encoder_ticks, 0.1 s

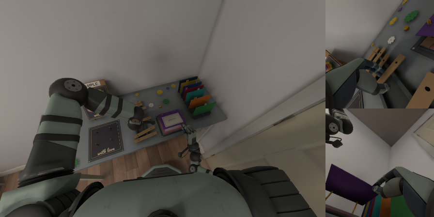R joints -9 26 126 81 -75 -49 -117, 383 -155 68, 92 39 1, 8 -22 97, 0, tips 13 34 104, 15 44 105, 5 37 53, -8 36 46. L joints 100 10 47 112 63 40 25, 456 108 30, 0 1 -100, -97 -22 0, 28, tips 12 -19 105, 19 -60 106, 5 -59 105, -9 -34 55. Torso joints 765. Base. Head -6 57. Camera 122 -8 684, 53 -5 -84, -10 -99 0
1947,2338,3480,2973,1197,1495,711,0,13,34,104,15,44,105,5,37,53,-8,36,46,3181,2163,2583,3322,2769,2502,2333,28,12,-19,105,19,-60,106,5,-59,105,-9,-34,55,765,0,0,2048,1982,2701

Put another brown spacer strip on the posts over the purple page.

1947,2338,3480,2974,1197,1495,711,0,14,44,101,16,34,101,5,37,53,-8,36,46,3185,2168,2583,3322,2765,2498,2326,29,12,-18,105,19,-60,106,5,-59,105,-9,-34,55,765,0,0,2048,1982,2701
